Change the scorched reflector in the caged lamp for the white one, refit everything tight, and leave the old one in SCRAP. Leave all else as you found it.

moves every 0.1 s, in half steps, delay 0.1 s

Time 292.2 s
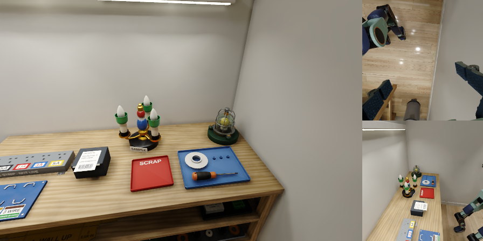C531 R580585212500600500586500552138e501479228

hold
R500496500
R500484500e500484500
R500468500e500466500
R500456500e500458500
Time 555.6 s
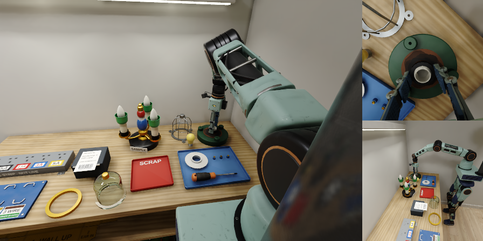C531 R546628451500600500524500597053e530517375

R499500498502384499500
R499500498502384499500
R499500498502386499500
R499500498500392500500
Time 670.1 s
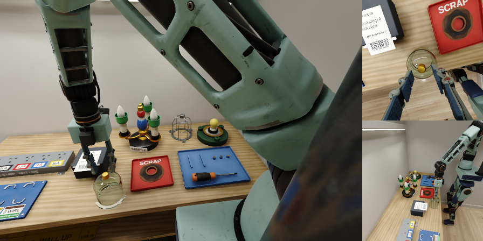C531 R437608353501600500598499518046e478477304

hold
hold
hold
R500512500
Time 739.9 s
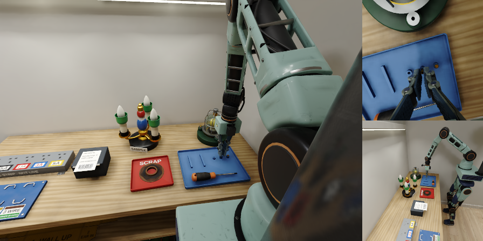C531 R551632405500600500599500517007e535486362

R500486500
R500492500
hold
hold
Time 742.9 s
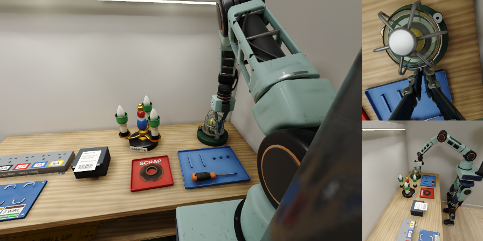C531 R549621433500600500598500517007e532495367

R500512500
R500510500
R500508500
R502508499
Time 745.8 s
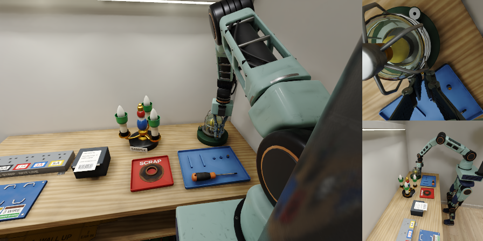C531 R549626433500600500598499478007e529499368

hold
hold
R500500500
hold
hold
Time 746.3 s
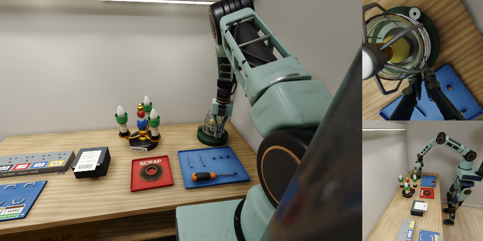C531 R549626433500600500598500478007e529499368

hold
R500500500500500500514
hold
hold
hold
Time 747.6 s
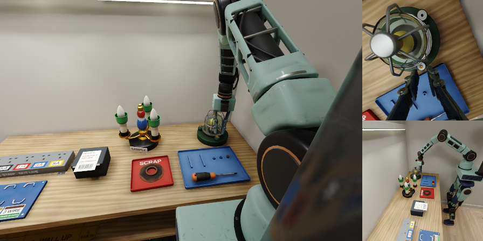C531 R550620430500600500600500505022e533492365

R511510475500422500500
R513510475500420500500
R513510475500420500500
R513512475499420498500
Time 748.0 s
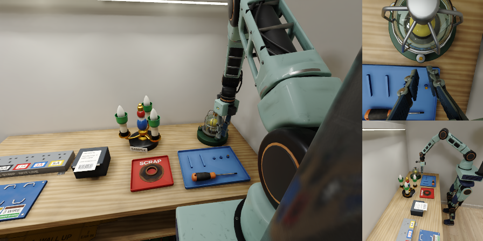C531 R553622425500600501580500560022e541489364

R511510475499420498500
R511510475498420501500
R512510473498420501500e532494494
R512512473500420500500
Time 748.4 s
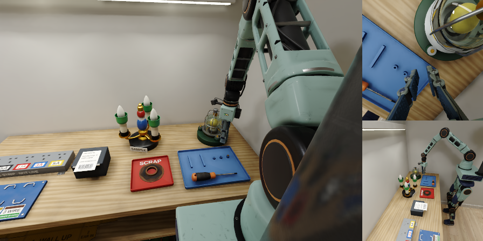C531 R555624420500600500538500592022e547487363

R511510475500420500500
R513510475499420498500
R513512475499420498500
R511512475500422500500
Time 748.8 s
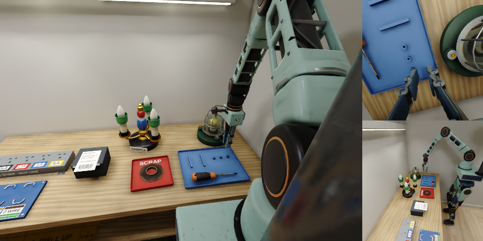C531 R558627413501600500470500595022e556486361

R511510475500426500500
R508514479500438500500
R507518486498454501500
R503522492498474501500
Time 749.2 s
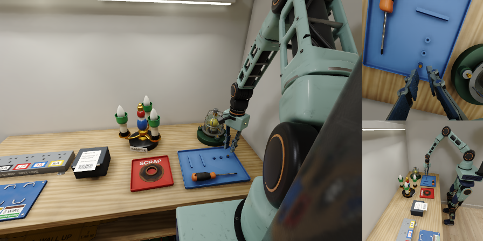C531 R559629409500600500427500569022e563487360

R501520497500490500500
R499514498
hold
hold
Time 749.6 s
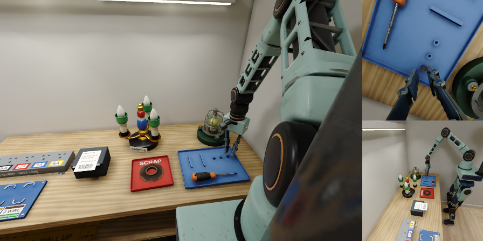C531 R560633408500600500422500563022e564489361

R500500500
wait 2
R498508501
R496516500
R496518500
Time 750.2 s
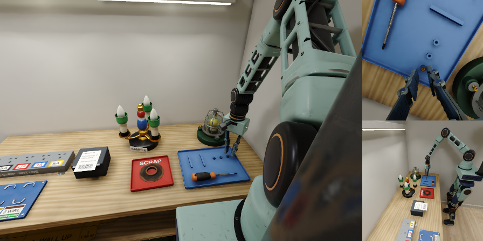C531 R560634408500600500422500563022e563490362

R498512501
R500506500
R500502500
hold
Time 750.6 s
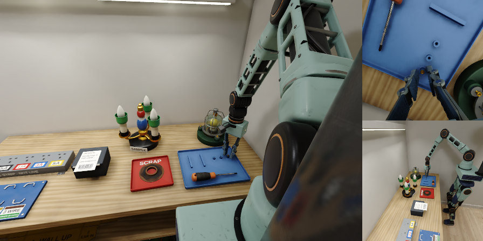C531 R559637408500600500422500563022e563491362

R500500500500500500478
hold
hold
hold
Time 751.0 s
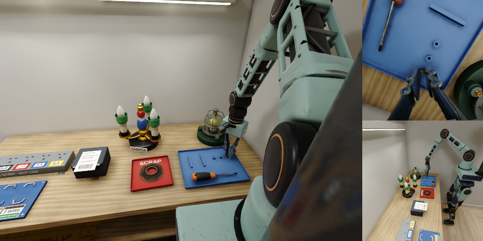C531 R559636408500600500422500563009e563491363

hold
hold
hold
hold
R500490500
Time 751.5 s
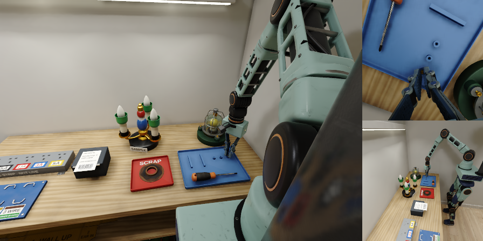C531 R559636408500600500422500563008e563491362

R501476502
R500456504
R500440509
R501418522
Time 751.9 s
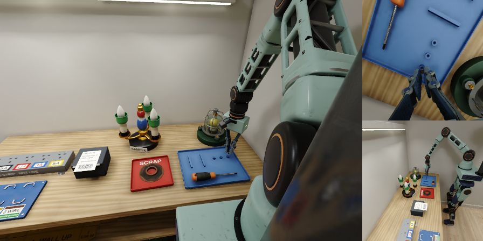C531 R559629409500600500422500563008e563487360

R501402532e494456468
R501394537
R500394539
R501394541
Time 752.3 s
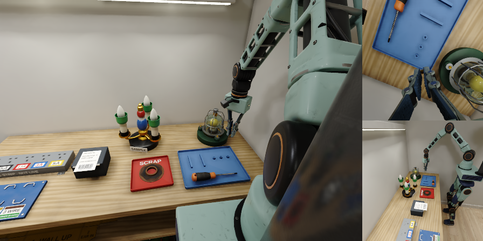C531 R559605416500600500422500563007e562476351

R502396548
R503412565
R502434582
R503462599
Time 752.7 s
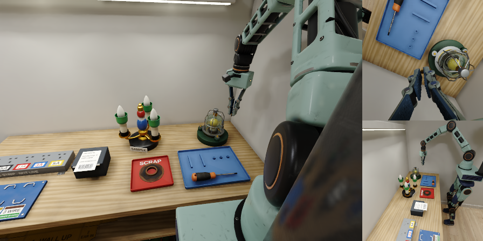C531 R560587428500600500422500563008e562474350

R503484608
R503504604
R504512597
R505534583
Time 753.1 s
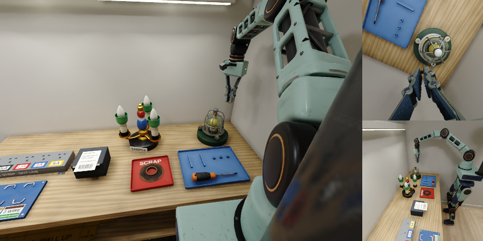C531 R560583450500600499422500563008e560490363

R503564569
R502590548
R502606523
R501604508
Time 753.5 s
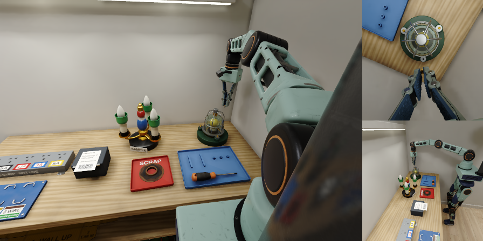C531 R561601463500600499422501563008e555522376

R499586503
R496564500
R497540497
R497524497
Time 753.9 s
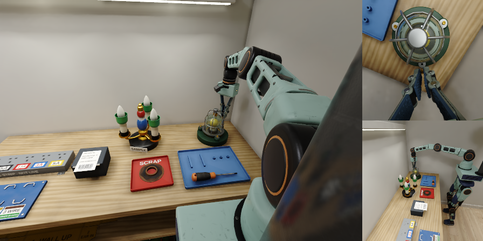C531 R560616463500600500422500563008e556528377

R499510498
hold
hold
R500500500
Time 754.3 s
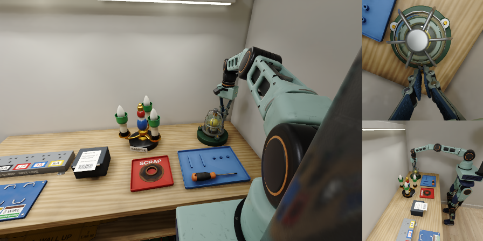C531 R560617462500600500422500563008e556527377

R501506502
R501510502
R503512501
R502510499
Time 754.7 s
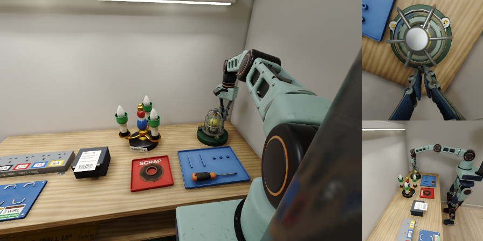C531 R560618463500600500422500563008e556529377

R500512500
R500512500
R500512500
R500510500
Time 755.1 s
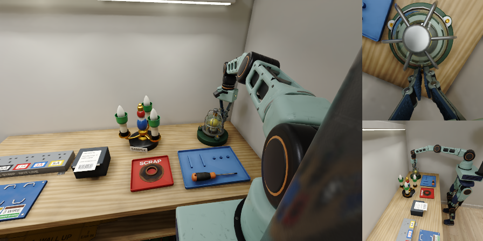C531 R560621462500600500422500563008e556531377

R500510500
R500512500
R500512500
R500510500
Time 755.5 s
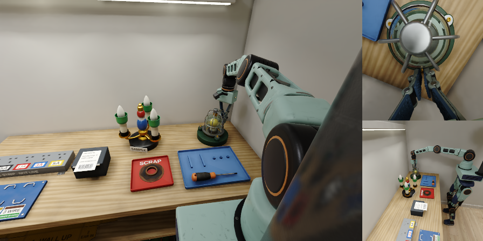C531 R560624462500600500422500563008e555533377

R500508500
R500508500
R500506500
R500506500
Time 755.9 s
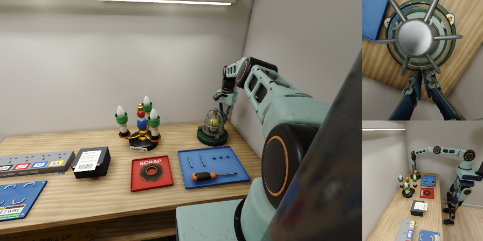C531 R560625462500600500422500563008e555534377

R500506500
hold
R500496500
hold
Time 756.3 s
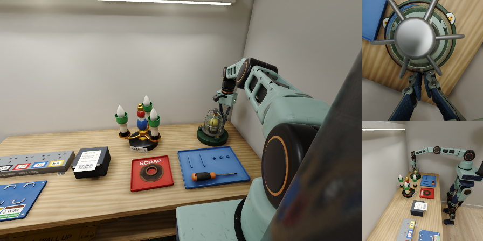C531 R560626463500600500422500563008e555535377

hold
hold
hold
hold
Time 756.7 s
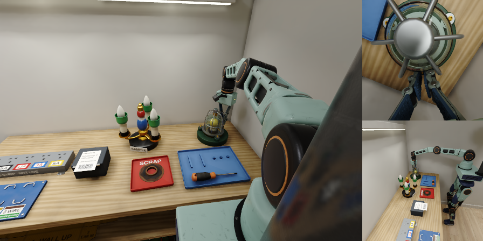C531 R560626463500600500422500563008e555535377

R500504500
R502506499500502500500
R502504499500514500500
R502502499500528500500
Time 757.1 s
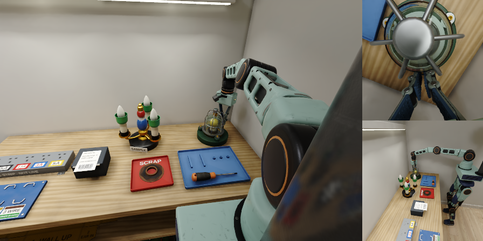C531 R560626463500600500425500566008e555535377

R500502500500534500500
R499502498500534500500
R499502498500534500500
R502500499500532500500
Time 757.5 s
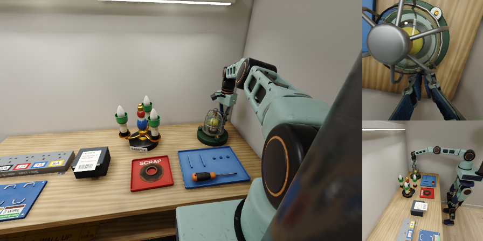C531 R560626462500600500445500583008e555535377

R502496499500520500500
R502492499
hold
R500490500500500500500
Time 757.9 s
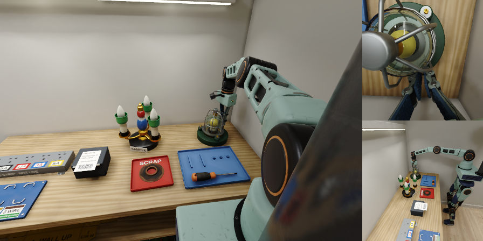C531 R560626462500600500452500588008e555534377

hold
hold
R499498498
hold
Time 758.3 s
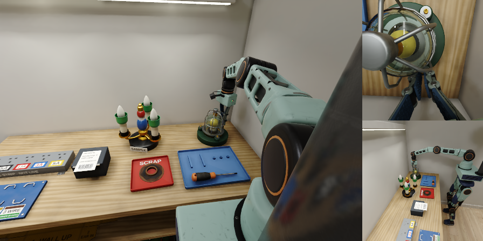C531 R560626462500600500453500588008e555534377

hold
hold
R500500500
hold
hold
